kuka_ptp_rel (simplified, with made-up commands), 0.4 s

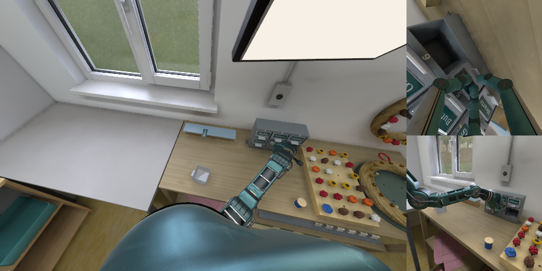R joints 67 25 79 -1 -33 -140, 384 -552 74, 60 -35 -72, 14 93 -35, 11, tips 0 -14 152, 12 7 153, -12 7 152. Torso joints 644. Base. Camera 101 -25 732, 59 -21 -78, -33 -94 0

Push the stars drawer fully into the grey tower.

PTP_REL {A1 -0.33, A2 0.44, A3 -0.74, A4 -0.60, A5 0.26, A6 0.58}
GRIP(12.5)
SET_thumb({thumb_x 0.0, thumb_y -1.5, thumb_z 1.1})
SET_middle({middle_x -1.1, middle_y -0.4, middle_z -0.1})
